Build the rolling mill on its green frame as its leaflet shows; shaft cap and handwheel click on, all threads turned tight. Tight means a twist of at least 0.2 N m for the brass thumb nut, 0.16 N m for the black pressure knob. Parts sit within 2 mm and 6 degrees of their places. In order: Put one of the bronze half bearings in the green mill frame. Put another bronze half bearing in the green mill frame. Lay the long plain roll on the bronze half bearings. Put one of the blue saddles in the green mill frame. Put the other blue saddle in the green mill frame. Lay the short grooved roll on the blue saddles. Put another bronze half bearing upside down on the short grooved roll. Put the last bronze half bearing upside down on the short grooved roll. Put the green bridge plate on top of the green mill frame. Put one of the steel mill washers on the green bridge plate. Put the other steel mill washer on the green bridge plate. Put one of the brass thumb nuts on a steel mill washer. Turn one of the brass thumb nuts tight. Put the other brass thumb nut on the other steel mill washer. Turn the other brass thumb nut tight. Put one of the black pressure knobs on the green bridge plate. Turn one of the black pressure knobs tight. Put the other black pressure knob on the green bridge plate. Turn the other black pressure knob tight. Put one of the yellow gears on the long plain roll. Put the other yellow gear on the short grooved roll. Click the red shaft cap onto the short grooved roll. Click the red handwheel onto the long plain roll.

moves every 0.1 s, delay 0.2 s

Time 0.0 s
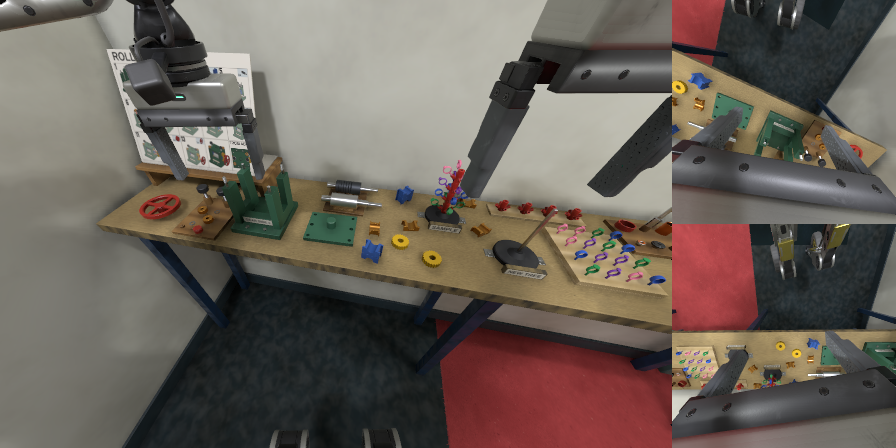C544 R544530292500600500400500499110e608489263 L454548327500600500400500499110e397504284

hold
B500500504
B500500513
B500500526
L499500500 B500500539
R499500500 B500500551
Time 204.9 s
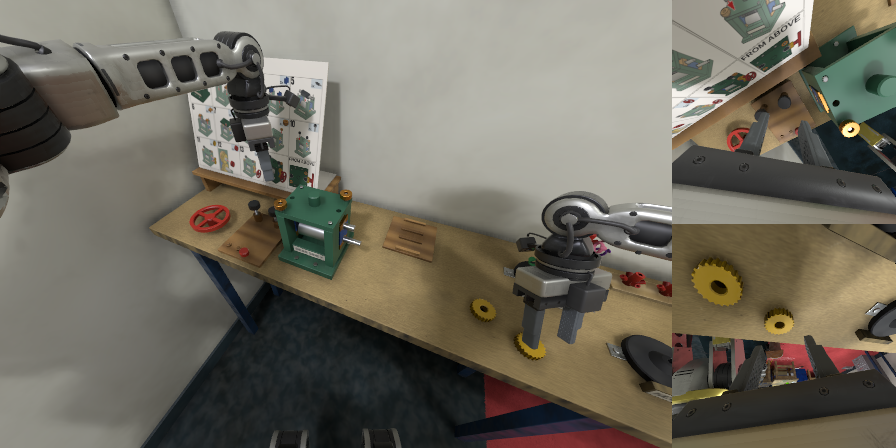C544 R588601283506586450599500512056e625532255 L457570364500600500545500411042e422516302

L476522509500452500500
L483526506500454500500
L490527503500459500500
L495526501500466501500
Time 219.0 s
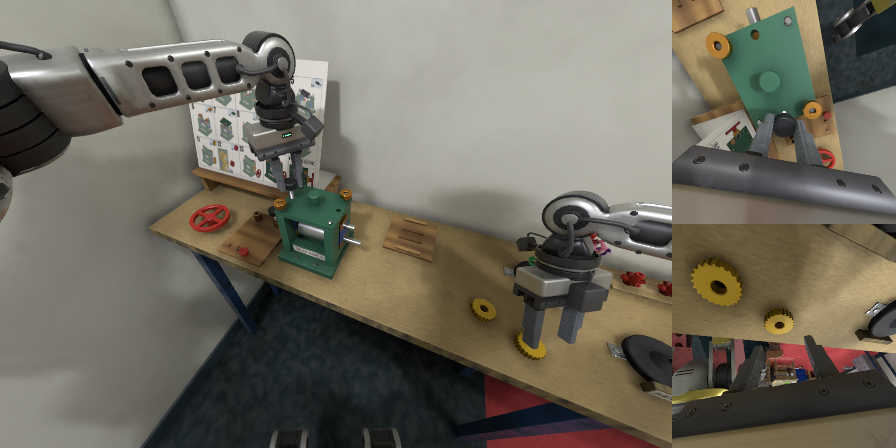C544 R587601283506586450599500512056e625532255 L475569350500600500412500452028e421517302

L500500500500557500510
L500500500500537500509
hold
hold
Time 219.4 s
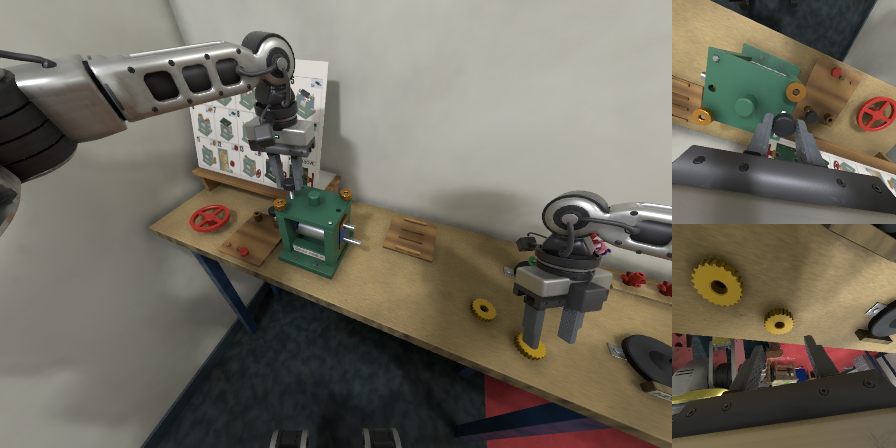C544 R588601283506586450599500512056e625532255 L474569350500600500406500533038e421519302

L500500500500500500500
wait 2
L500500500500476500500
L500500500500451500500
L500500500500440500500
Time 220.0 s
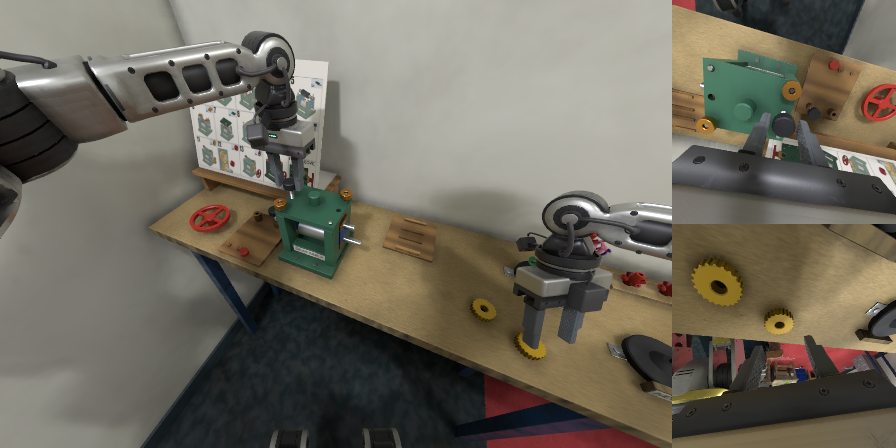C544 R588601283506586450599500512056e625532255 L474569350500600500406500535037e420519302

L500500500500440500500e500495499
L500500500500440500500
L501500500500440500500
L500500500500440500500
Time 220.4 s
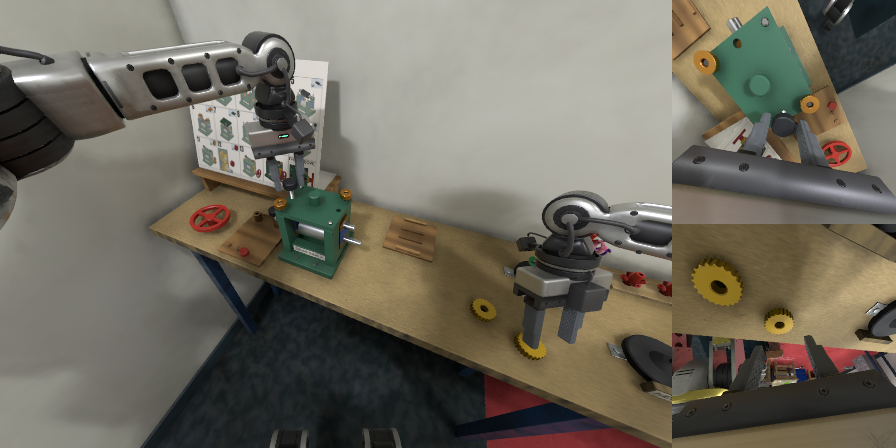C544 R588601283506586450599500512056e625532255 L474569350500600500412500452037e421518302

L500500500500440500500
L500500500500440500500e500493498
L500500500500440499500
L500499500500440499500
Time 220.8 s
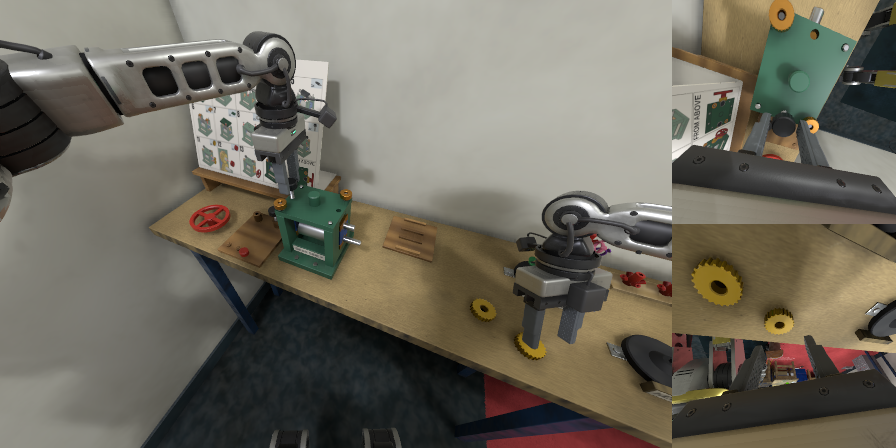C544 R588601283506586450599500512056e625532255 L474569350500600500481500402037e421517302

L500500500500440500500
L500500500500439500500
L500500500500439500500
L500500500500440500500
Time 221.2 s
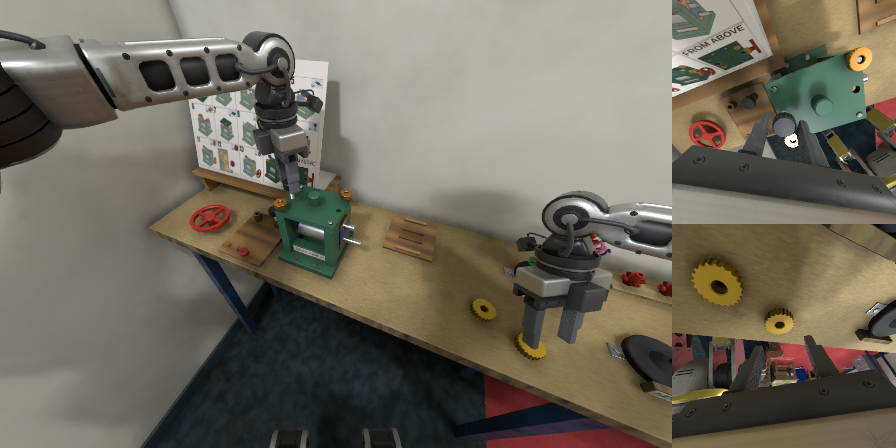C544 R588601283506586450599500512056e625532255 L474569350500600500564500423037e421514301

L501500500500440500500e503492499
L500500500500440500500
L500500500500440500500
L500500500500440500500
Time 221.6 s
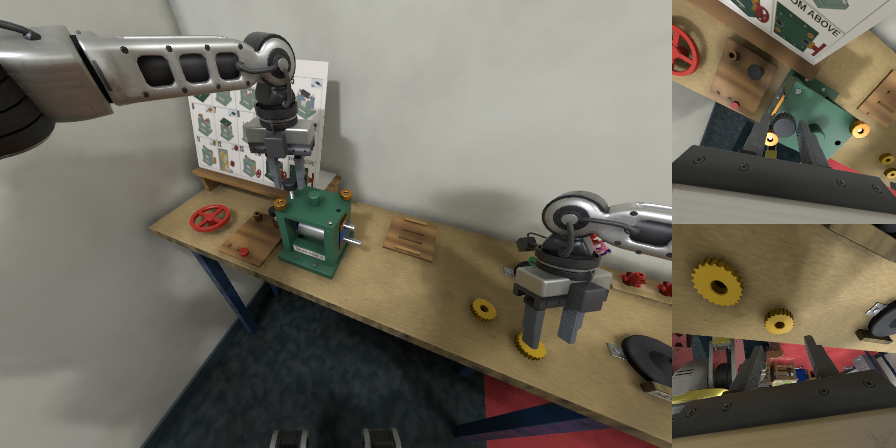C544 R588601283506586450599500512056e625532255 L474569350500600500600500500037e421512301

L500500500499440500500
L500499500500440500500
L500500500500440500500e503491498
L500500500500440500500
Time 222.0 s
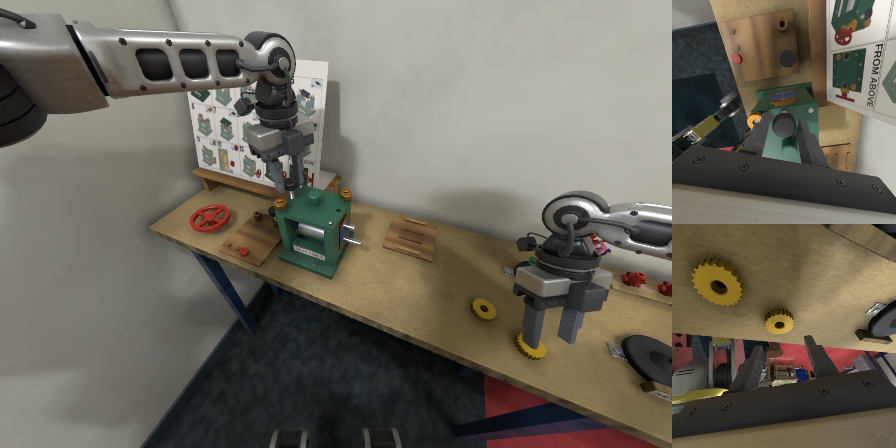C544 R588601283506586450599500512056e625532255 L474569350500600500563500577037e422510301

L500500500500443500500
L500500500500458500500
L500500500500476500481
L500500500500490500500
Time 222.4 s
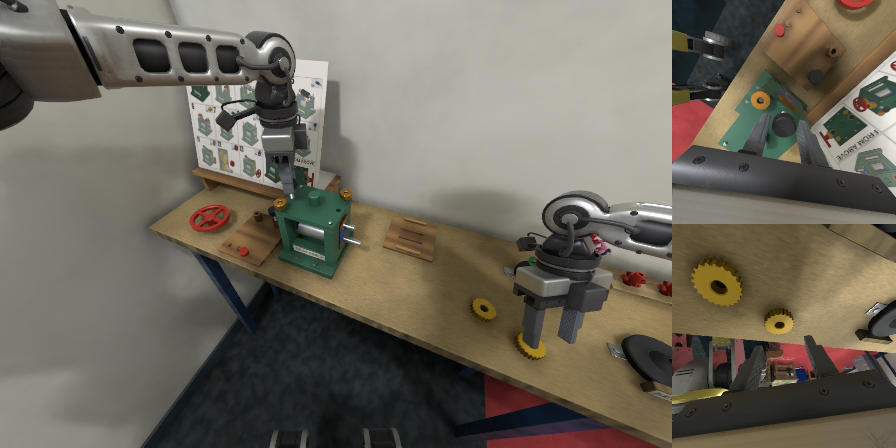C544 R588601283506586450599500512056e625532255 L474569350500600500485500599037e423506300

hold
hold
L500500500500504500500
L500500500500525500500
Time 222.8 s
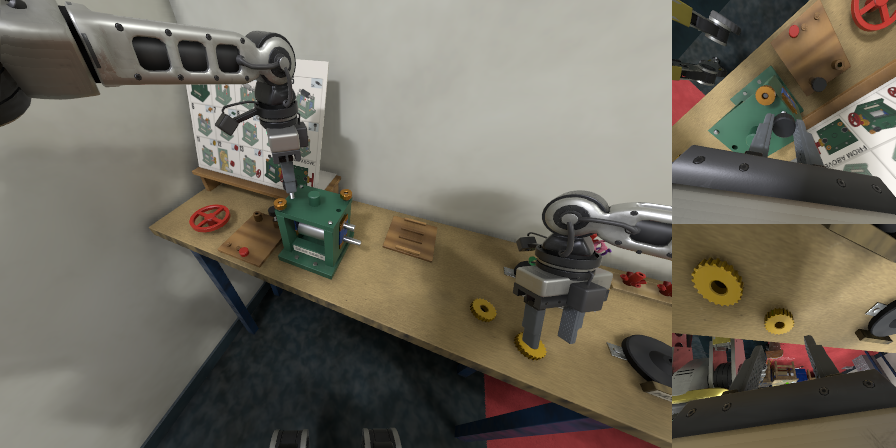C544 R588601283506586450599500512056e625532255 L474569350500600500471500596028e424506299

L500500500500548500500
L500500500500559500500
L500500500500561500500
L500500500500561500500
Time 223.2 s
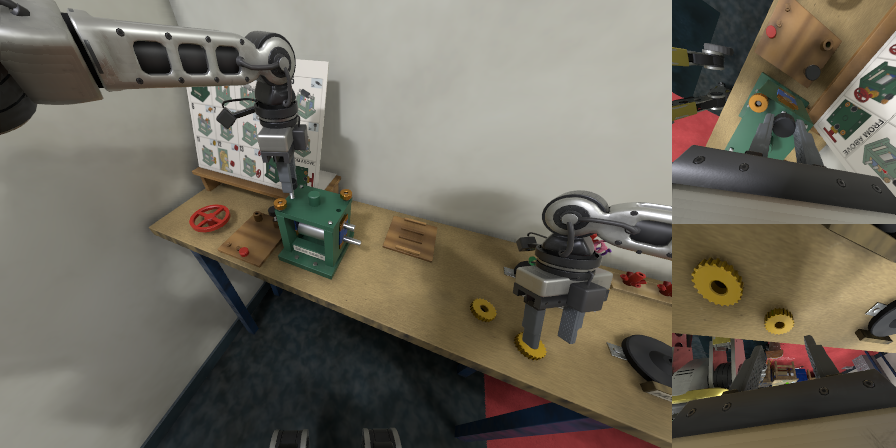C544 R588601283506586450599500512056e625532255 L474569350500600500517500598028e423507300

L500500499500561500500
L500500499500562500500
L500500499500562500500e499503501
L500500499500561500500
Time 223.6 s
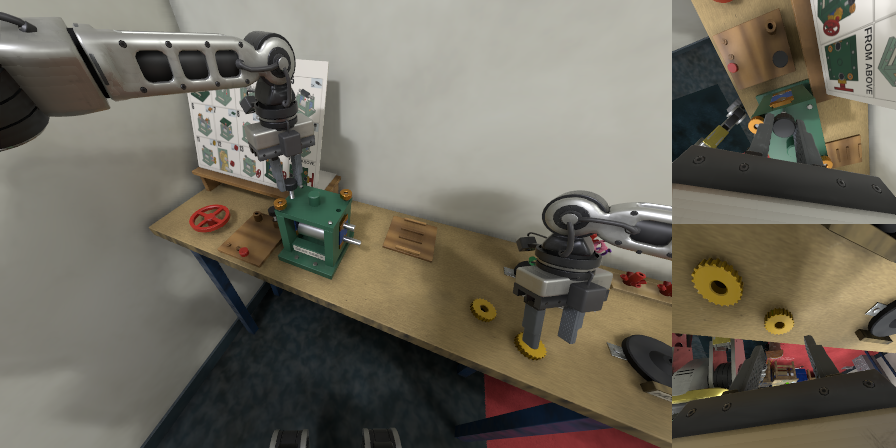C544 R588601283506586450599500512056e625532255 L474569350500600500588500548028e422511301

L500500499500561500500
L500500499500562500500
L500500499500562500500
L499500499500561500500
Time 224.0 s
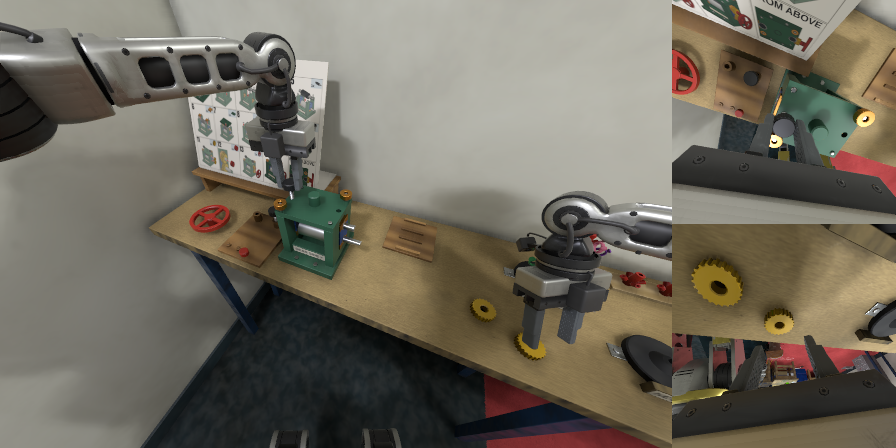C544 R588601283506586450599500512056e625532255 L475569350500600500592500461028e421513301

L499500499500561500500
L499500499500562500500
L499500499500562500500
L499500500500561500500e500501500
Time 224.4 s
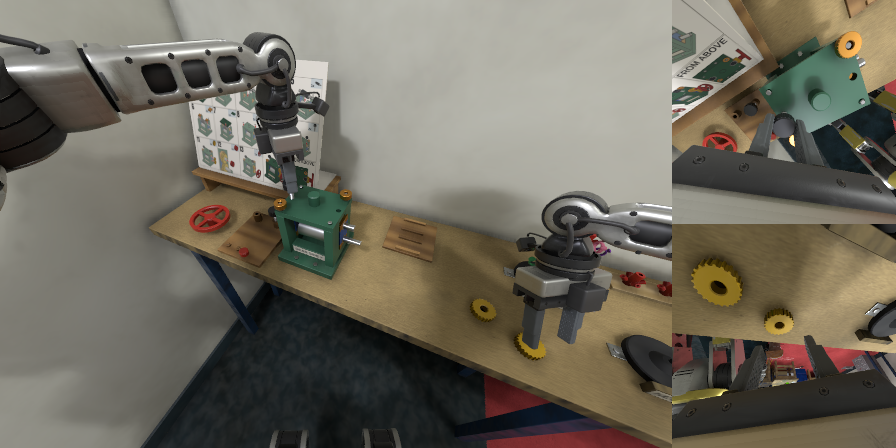C544 R587601283506586450599500512056e625532255 L475569350500600500527500404028e421516302

L499500500500561500500
L499500500500561500500
L499500500500562500500
L499500500500562500500
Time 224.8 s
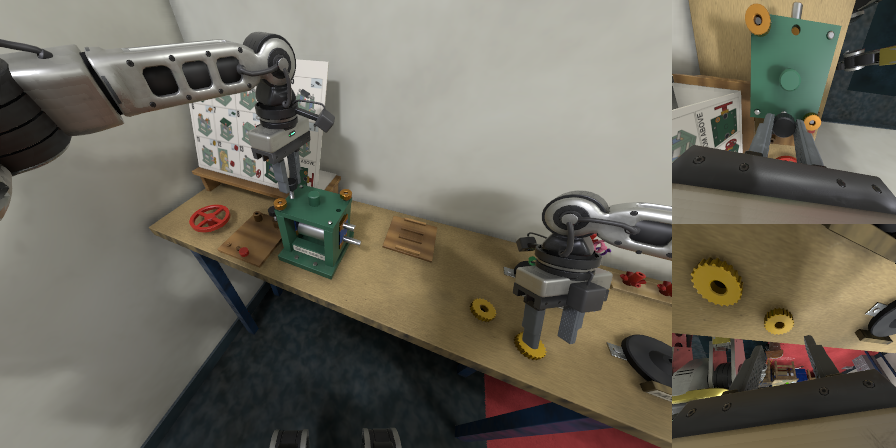C544 R587601283506586450599500512056e625532255 L475569350500600500441500419028e421517302

L499500500500561500500
L499500500500561500500
L500500500500557500510
L500500500500537500509
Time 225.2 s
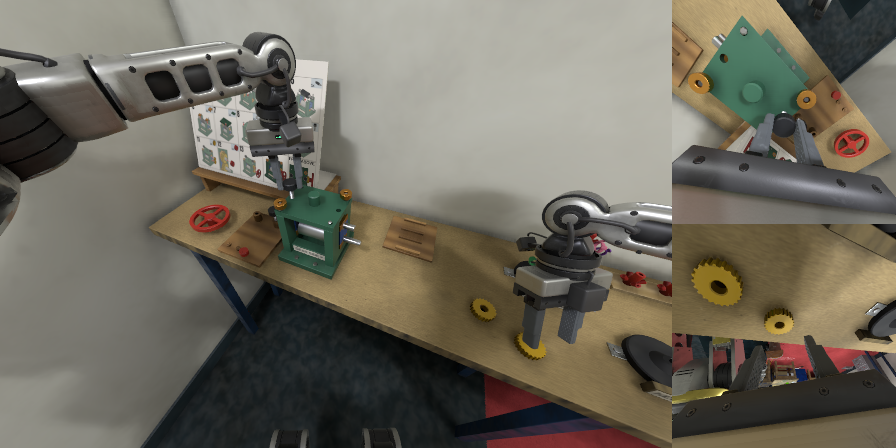C544 R587601283506586450599500512056e625532255 L474569350500600500400500495028e421519302

L500500500500510500500
L500500500500478500500e501496500
L500500500500454500500
L500500500500443500500
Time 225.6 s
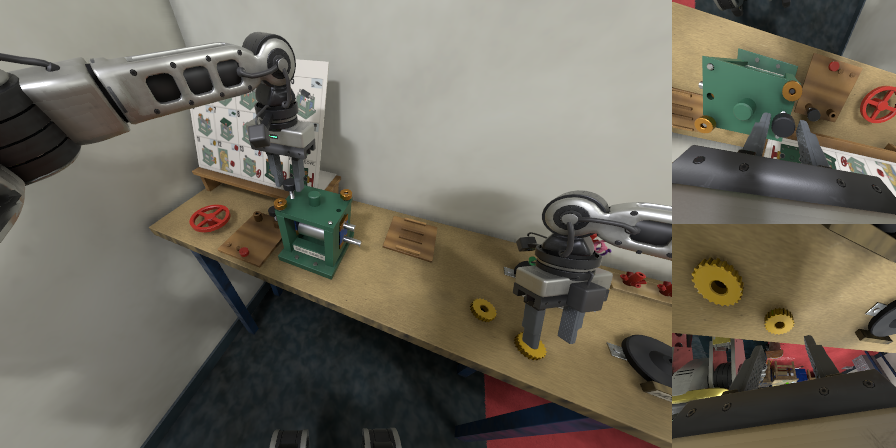C544 R588601283506586450599500512056e625532255 L474569350500600500406500533037e421520302

L501500500500441500500
L501500500500441500500
L500500500500441500500
L500500500500440500500e499494498
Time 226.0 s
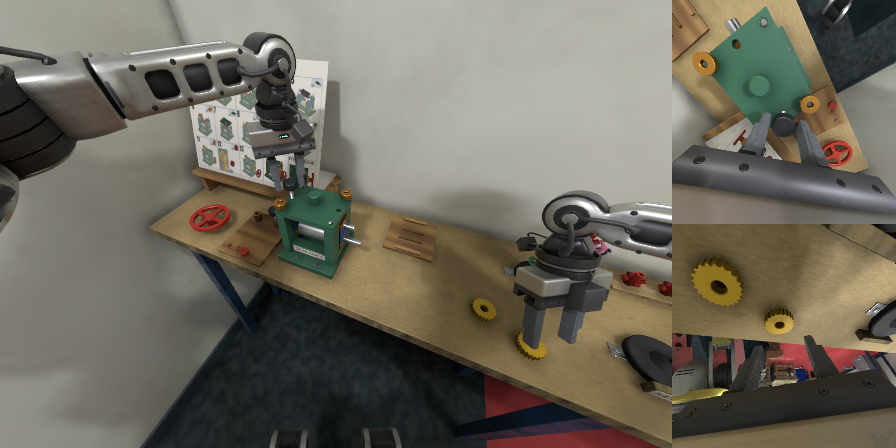C544 R588601283506586450599500512056e625532255 L475569350500600500412500453037e421518302

L500500500500440500500
L500500500500441500500
L500500500500441500500
L500500500500441500500
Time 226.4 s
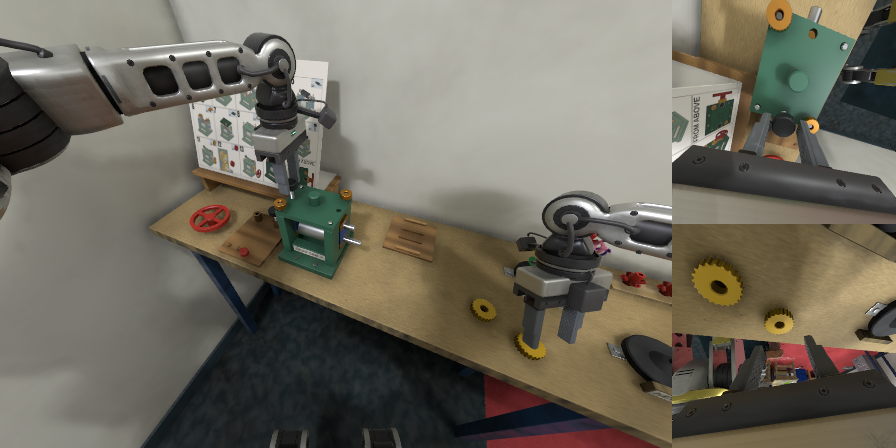C544 R588601283506586450599500512056e625532255 L474569350500600500479499402037e421516302

L500500500500441500500
L500500500500441500500
L500500500500440500500e501491498
L500500500500440500500
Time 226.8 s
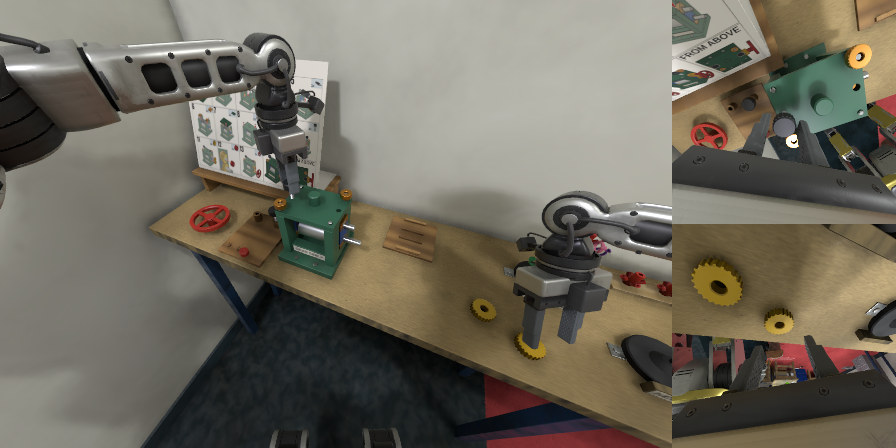C544 R588601283506586450599500512056e625532255 L474569350500600500561500421037e421515302

L501499500500441500500
L500500499500441500500
L500500500500444500500
L500500500500459500500
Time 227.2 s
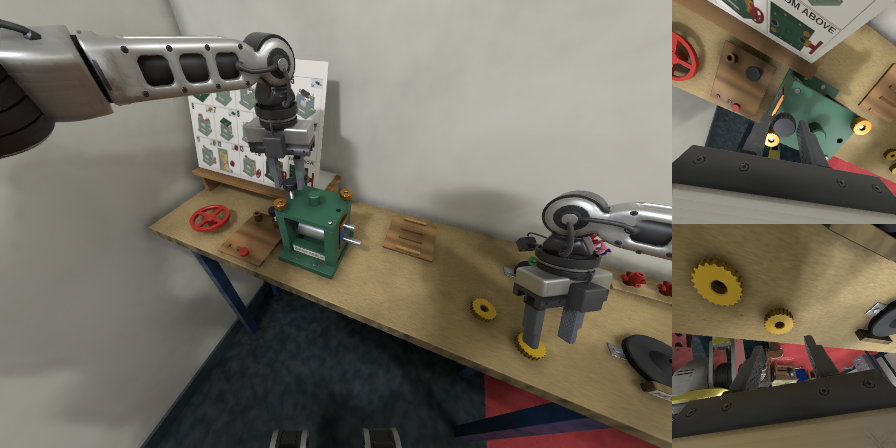C544 R588601283506586450599500512056e625532255 L475569350500600500600500495037e422512301

L500500500500476501481
L500500500500490500500
L500500500500497500500
hold
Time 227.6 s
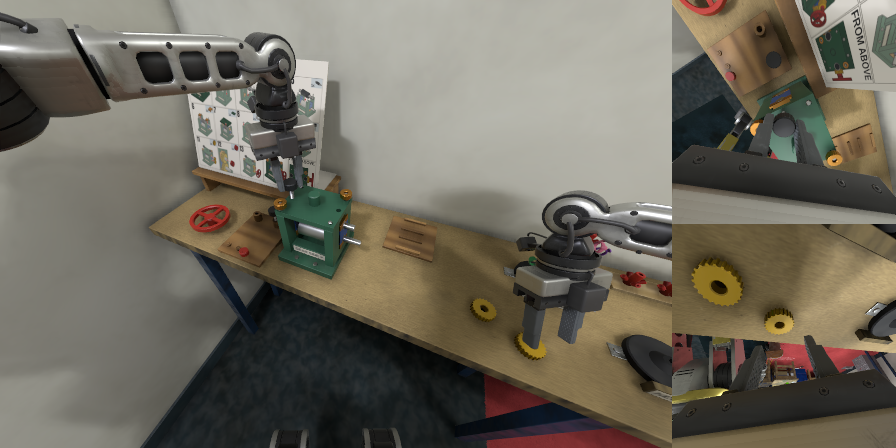C544 R588601283506586450599500512056e625532255 L475569350500600500589500546028e422511301

hold
hold
L499500500500525500500
L499500500500550500500
L500500500500560500500
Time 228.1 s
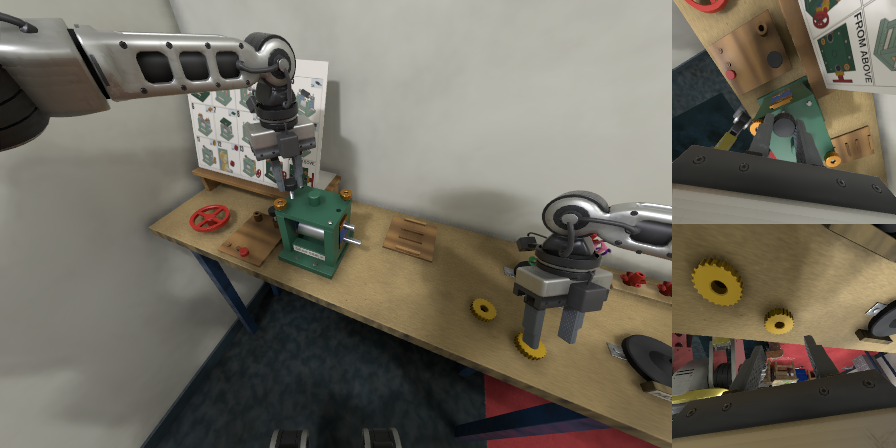C544 R588601283506586450599500512056e625532255 L475569350500600500590500543028e422511301

L500500500500561500500
L500500500500561500500
L500500500500561500500
L500500500500561500500e499502500
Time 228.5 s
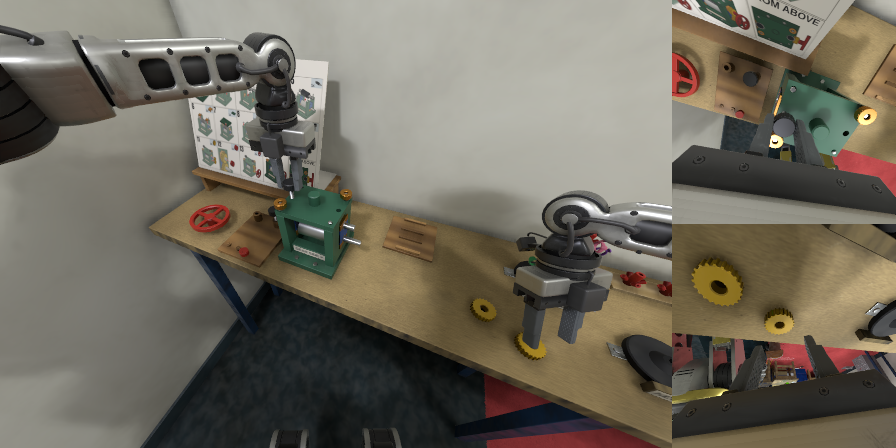C544 R588601283506586450599500512056e625532255 L475569350500600500591500459028e421513301

L500500500500561500500
L500500500500561500500
L500500500500561500500
L500500500500561500500
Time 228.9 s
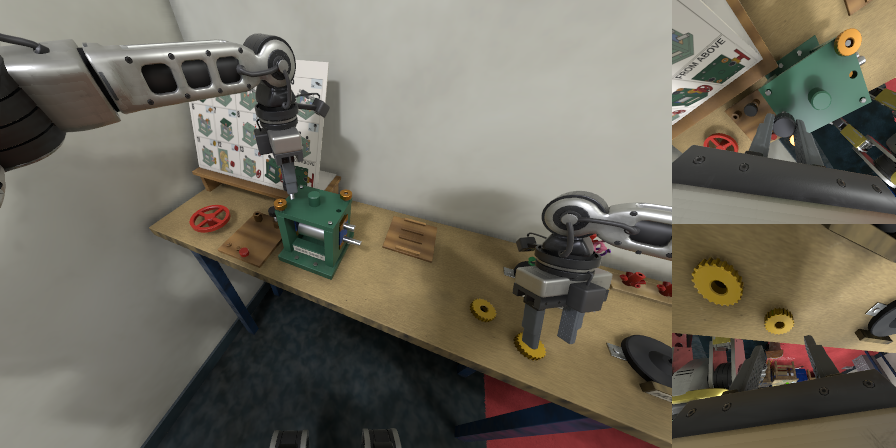C544 R588601283506586450599500512056e625532255 L474569350500600500525500403028e421515302

L500500500500561500500
L500500500500561500500
L500500499500561500500
L500500499500561500500
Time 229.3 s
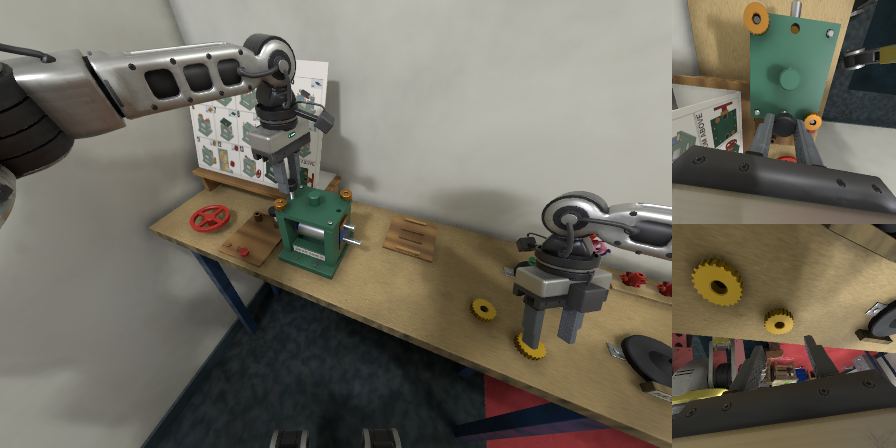C544 R588601283506586450599500512056e625532255 L474569350500600500441500420028e421518302

L500500499500561500500e500500500
L500500499500562500500
L500500500500559500500
L500500500500539500500
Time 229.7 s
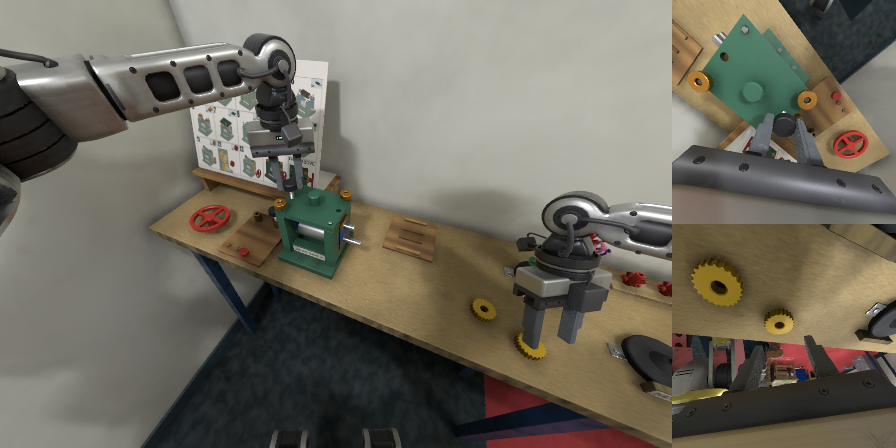C544 R588601283506586450599500512056e625532255 L475569350500600500400500494029e421519302

L500500500500517500500
hold
hold
L500500500500501500510
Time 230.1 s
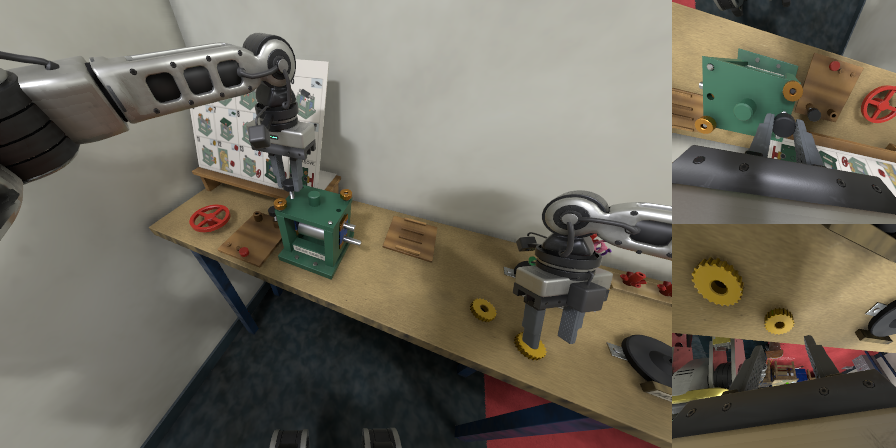C544 R588601283506586450599500512056e625532255 L475569350500600500407500537028e421519302

L500500500500501500509
L500498500
L500488500500497500500
L500475500500491500505
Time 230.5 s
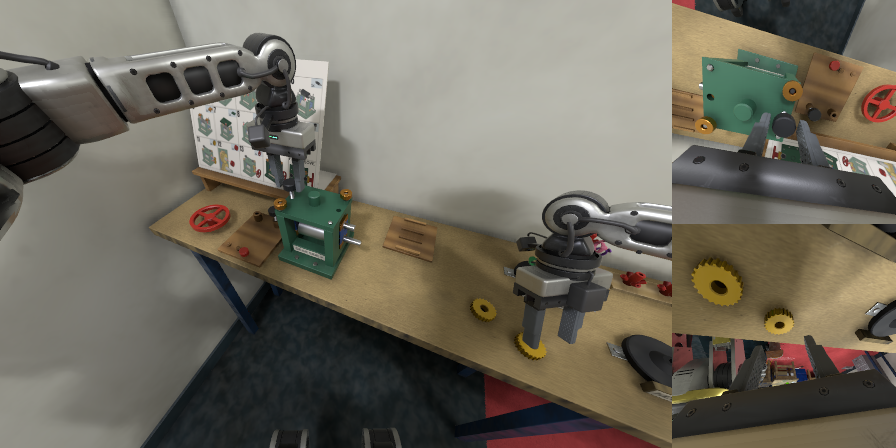C544 R588601283506586450599500512056e625532255 L475569350500600500407500538037e421519302

L500466500500477500500
L499465500500463500500
L496478503500457500500
L492496506500456500500
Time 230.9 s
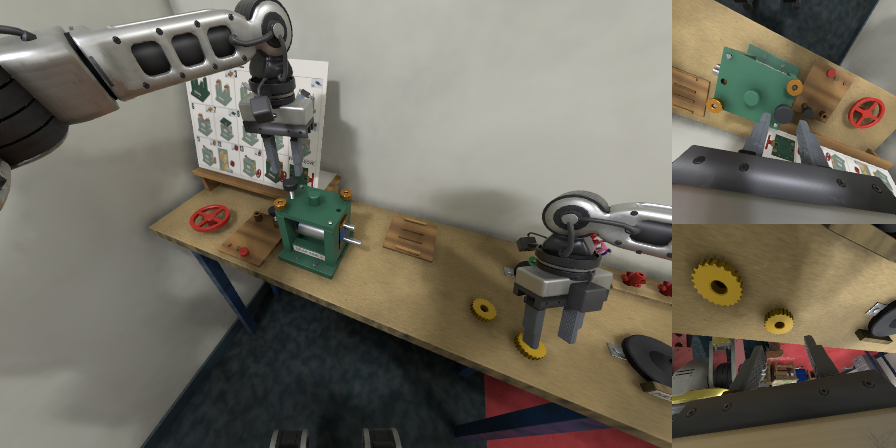C544 R588601283506586450599500512056e625532255 L474558350500600500401500515037e422515302

L487519510500454500500
L484534513500452500500e492511500
L482543514500451500500
L482543514500451500500
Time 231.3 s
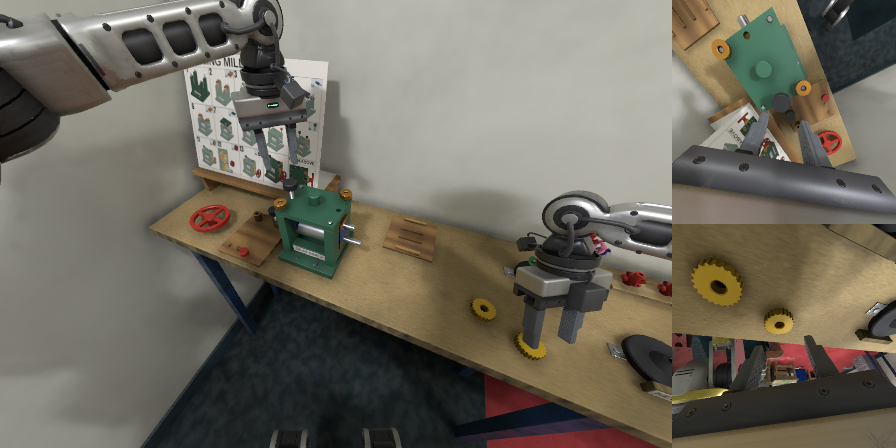C544 R588601283506586450599500512056e625532255 L470560353500600500413500450042e422513301

L483543513500451500500
L484540513500453500500
L486535511500461500500
L489527509501469500500
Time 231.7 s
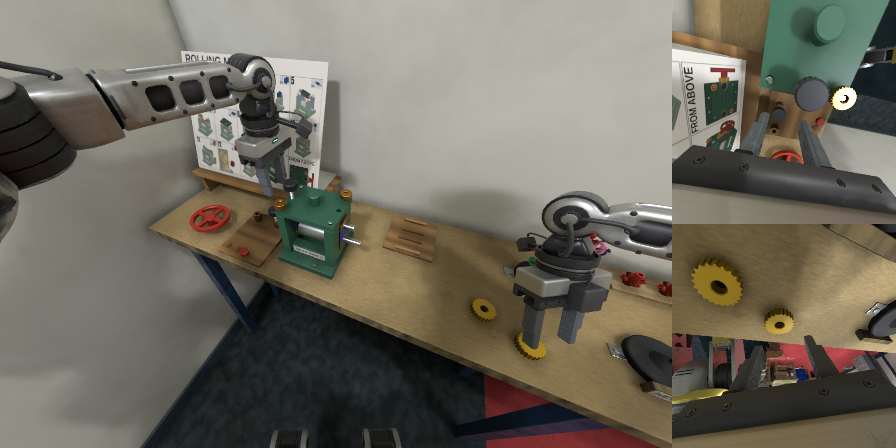C544 R588601283506586450599500512056e625532255 L463578359500600500467499405042e419521302

L492518506501479500500
L495510503500487500500
L498505501500494500500
hold
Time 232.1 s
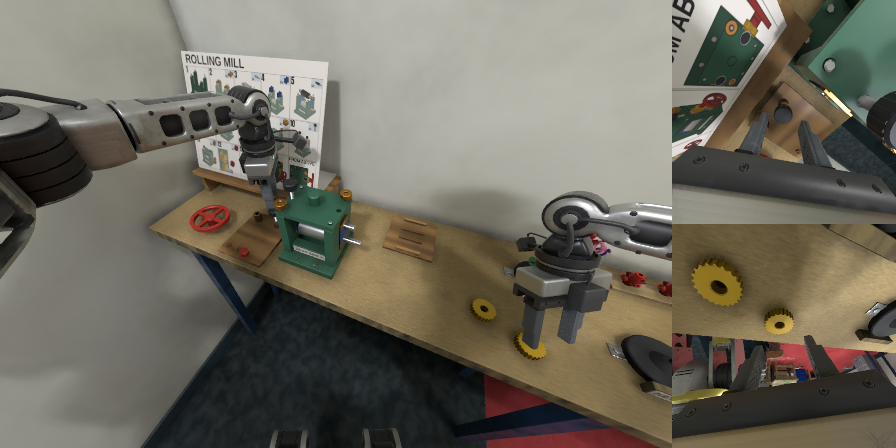C544 R588601283506586450599500512056e625532255 L459588363500600500508500400042e419527303

L500500500500500500500
L500500500
hold
hold
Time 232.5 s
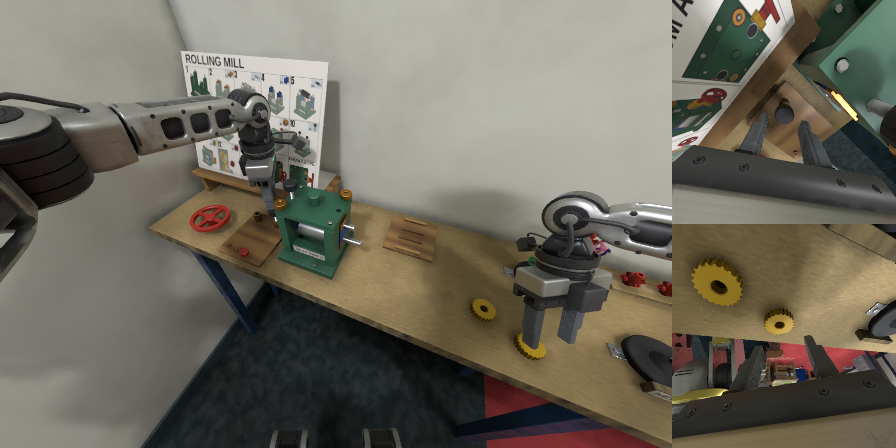C544 R588601283506586450599500512056e625532255 L458589363500600500511500401042e419527303

hold
L500511500
L499521500
L499522499
L499516499
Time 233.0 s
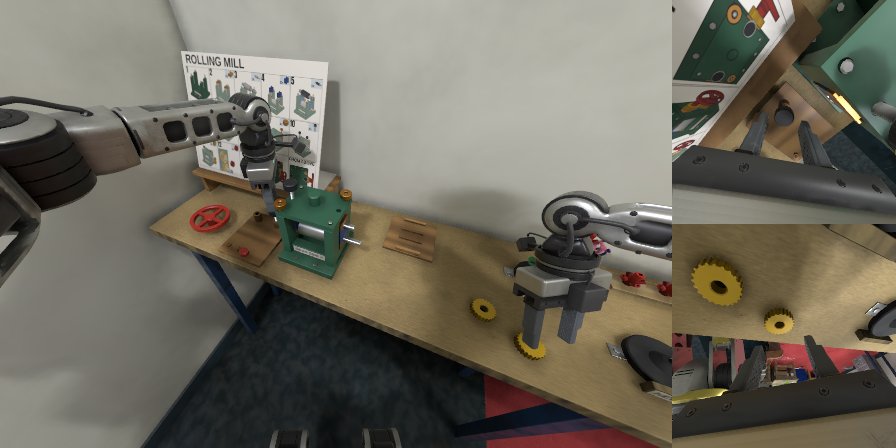C544 R588601283506586450599500512056e625532255 L458592363500600500511500401042e419528303

L500508500
L500503500500500500476
hold
L500500500
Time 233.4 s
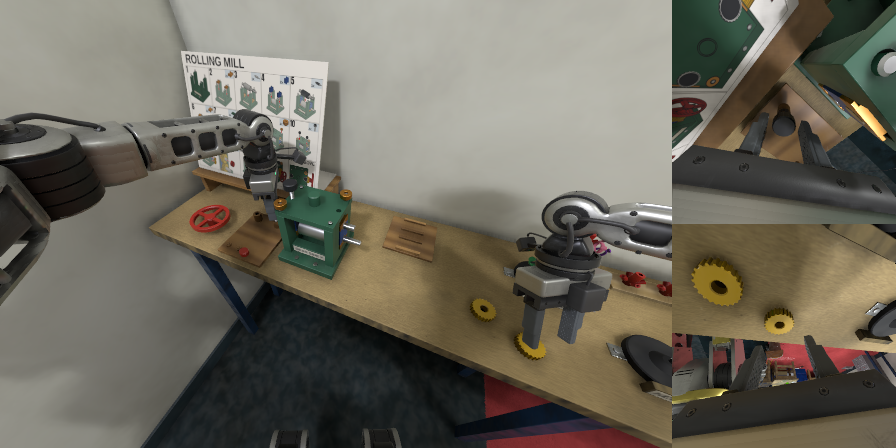C544 R588601283506586450599500512056e625532255 L458598363500600500511500401042e419532303

hold
L500498500
L500488500
L500474500500497500500
L500461500500485500500
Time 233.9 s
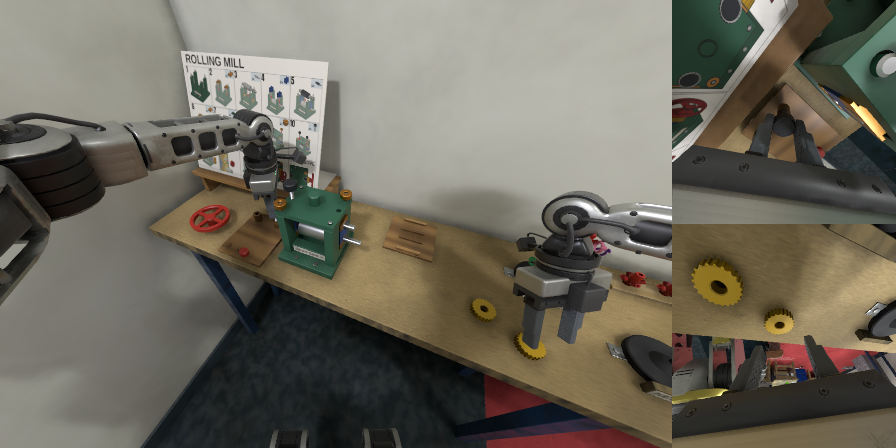C544 R588601283506586450599500512056e625532255 L458597362500600500511500401028e419532303

L500452500500472500500
L500447500500461500500
L500446500500454500500e504470497
L504448498500451500500
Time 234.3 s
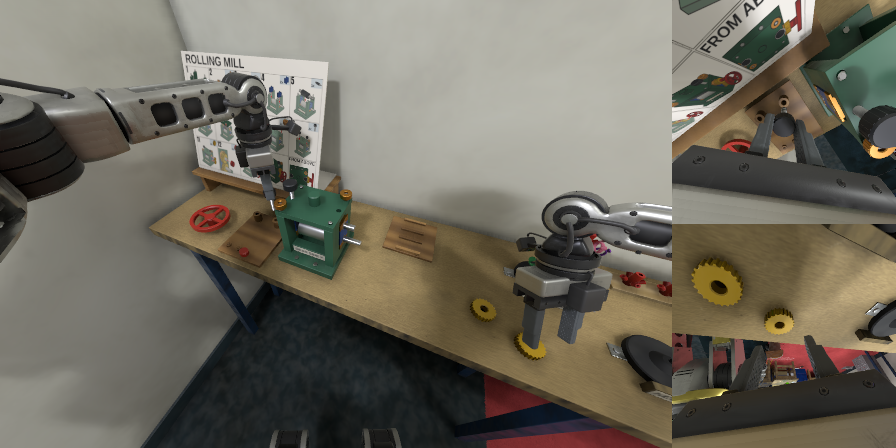C544 R588601283506586450599500512056e625532255 L458580362500600500538500408028e419524302

L509453495500451500500
L518462490499451500500
L527470486499450500500
L537479481500450500500
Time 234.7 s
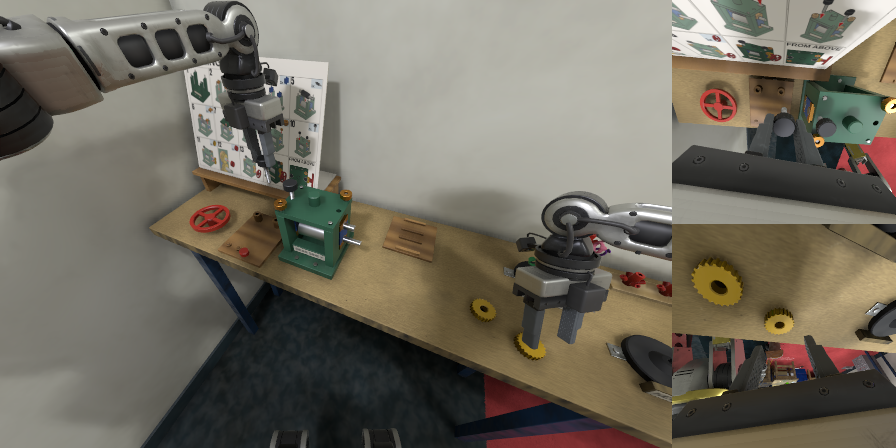C544 R588601283506586450599500512056e625532255 L461559361500600500589500455028e421513301

L543485477500451500500
L547489475500451500500
L548491475499450500500e524484498
L546494475499450500500
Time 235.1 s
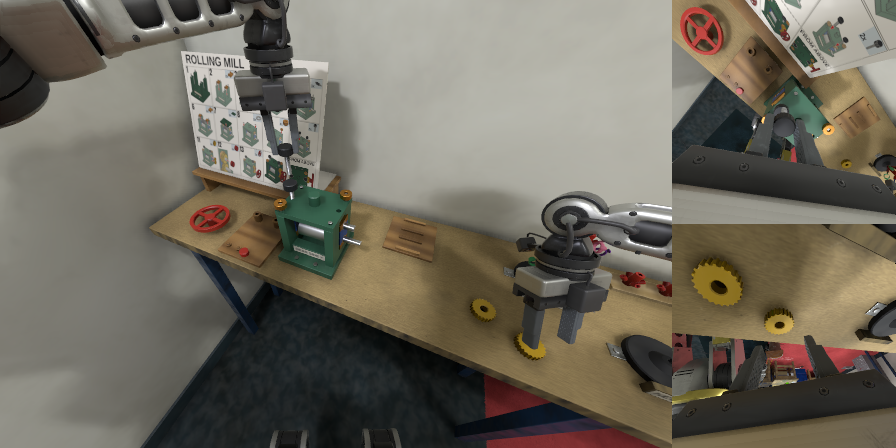C544 R588601283506586450599500512056e625532255 L477551352500600500597500525028e427506300

L542499477500450500500
L534509482500451500500
L525518487500454499500
L515523492500461499500
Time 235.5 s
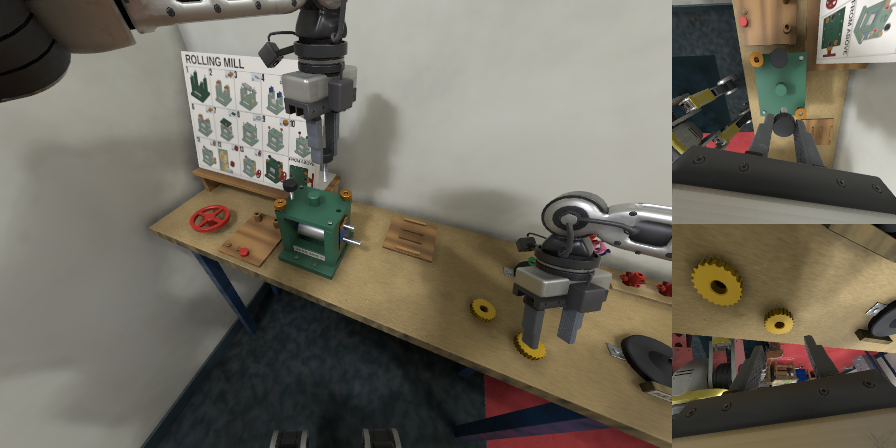C544 R588601283506586450599500512056e625532255 L496549342499600500555500583028e437500300

L508523496500469500500
L503519498499479500500
L501512499500487500500
L500506500500494500500
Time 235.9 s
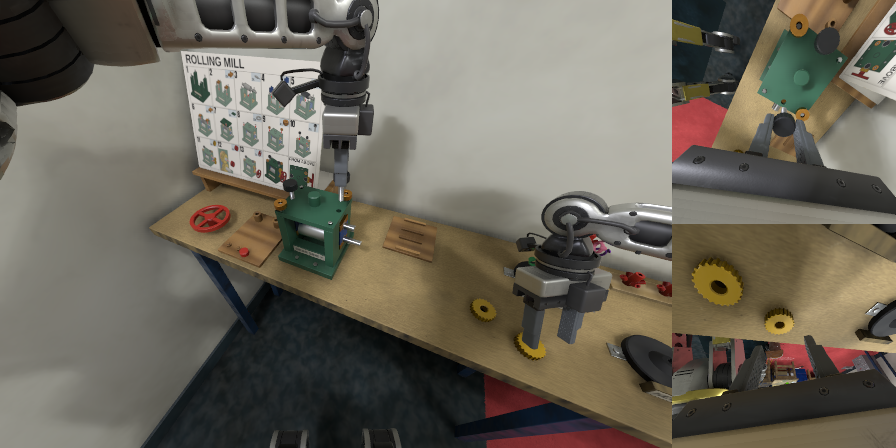C544 R588601283506586450599500512056e625532255 L502558339500600500506500600028e441500300

L500501501500498500500
L500500501500499500500
hold
hold
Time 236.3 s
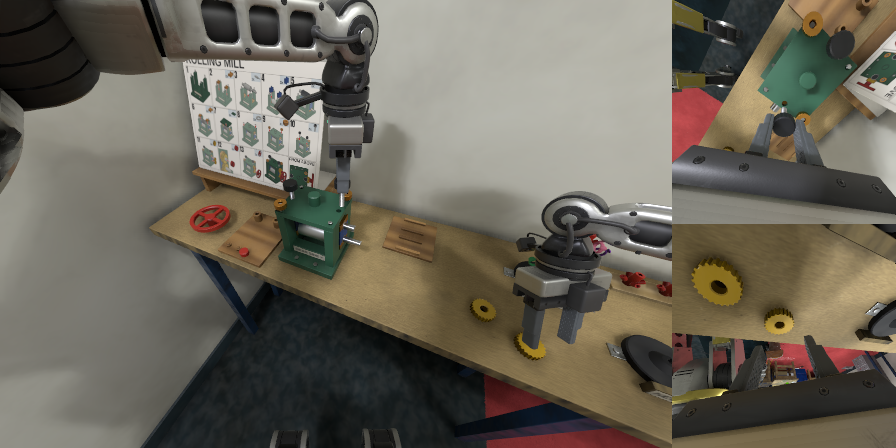C544 R588601283506586450599500512056e625532255 L502561339500600500498500600028e441501300

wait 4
L497505499
L494510499
L495512499
L499513500
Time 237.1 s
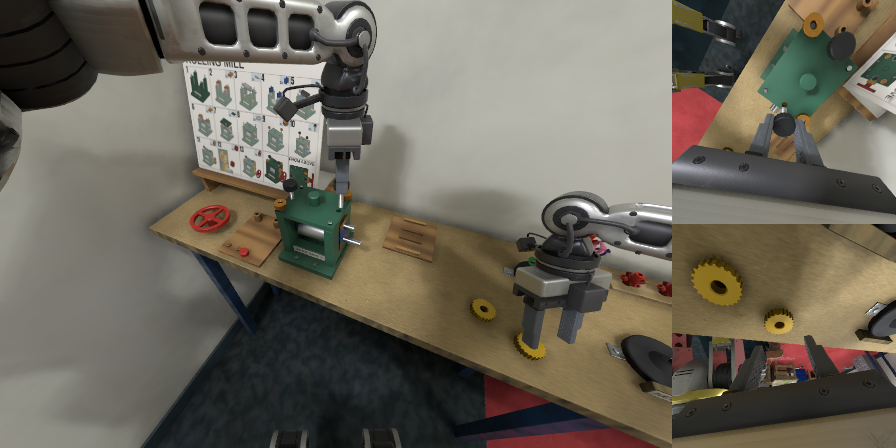C544 R588601283506586450599500512056e625532255 L501562339500600500497500600028e440501301

L500513500
L500511500
L500506500
hold
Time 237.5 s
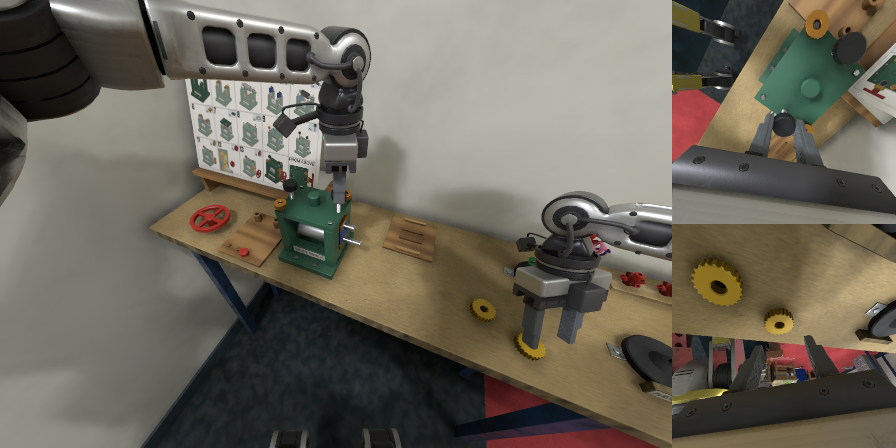C544 R588601283506586450599500512056e625532255 L500568339500600500497500600028e439504301

hold
L500501500500525500500
L500501499500550500500
L500501499500560500500
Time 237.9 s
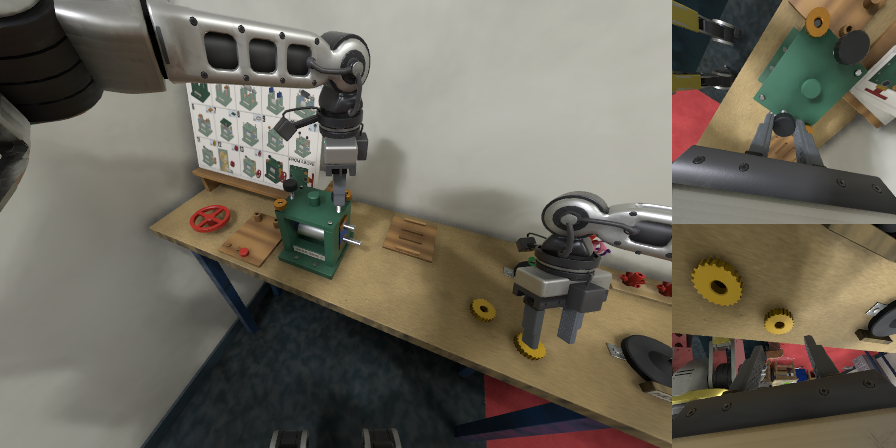C544 R588601283506586450599500512056e625532255 L500568339500600500501500600028e439504302

L500501499500561500500
L500501499500562500500
L500501499500562500500
L500501499500562500500
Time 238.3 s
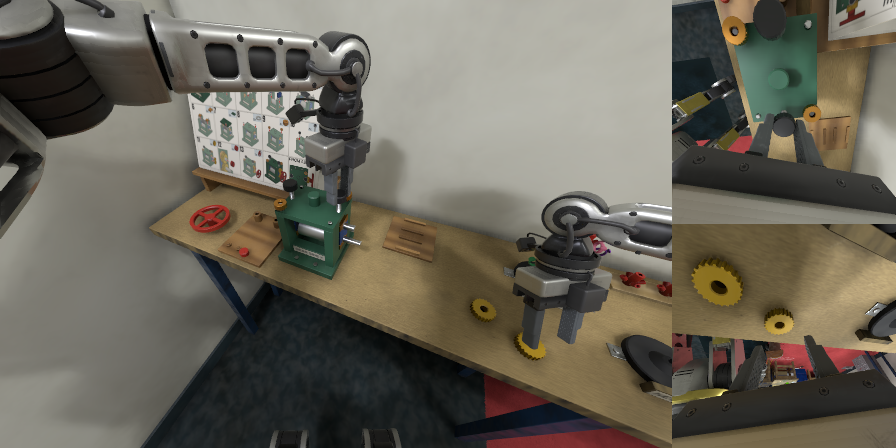C544 R588601283506586450599500512056e625532255 L500568339500600500576500565028e438508303

L500501499500562500500
L500501499500562500500e498505501
L500501499500561500500
L500501499500561500500
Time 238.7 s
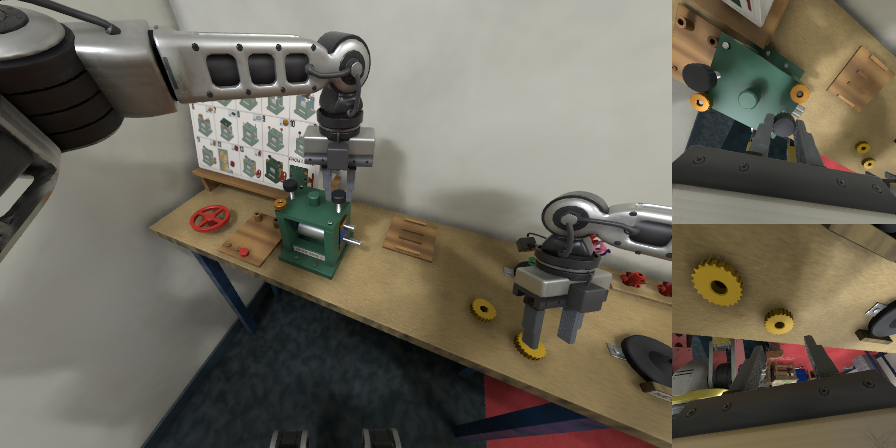C544 R588601283506586450599500512056e625532255 L500568339500600500598500480028e437511304

L500501499500562500500
L500501499500562500500
L499501499500562500500
L499501499500561500500
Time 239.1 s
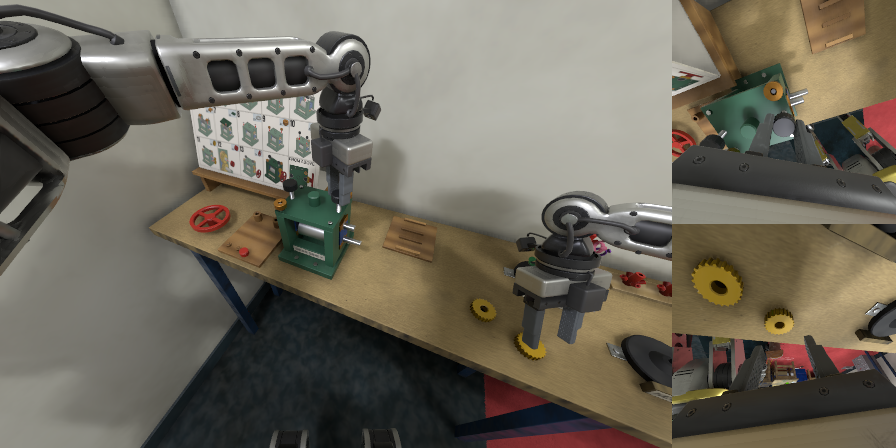C544 R588601283506586450599500512056e625532255 L500568339500600500546500411028e437514304

L499501499500561500500
L500501500500562500500
L500501500500562500500
L500501500500561500500
